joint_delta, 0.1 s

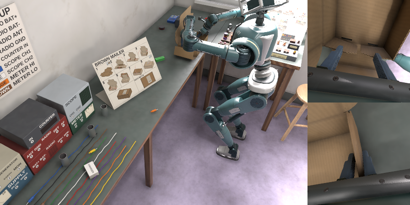R joints 65 65 -74 122 51 -73 60, 477 -268 32, 51 0 -86, 0 -100 0, 19. L joints 91 9 -89 81 91 -90 -18, 473 -24 80, 1 -1 -100, -100 0 -1, 72. Torso joints 277. Base. Camera -76 1563 1083, 34 -64 -69, -89 -46 0

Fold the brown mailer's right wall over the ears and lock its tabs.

R497504501496505508495501 L493500495498498504499501 B500500500
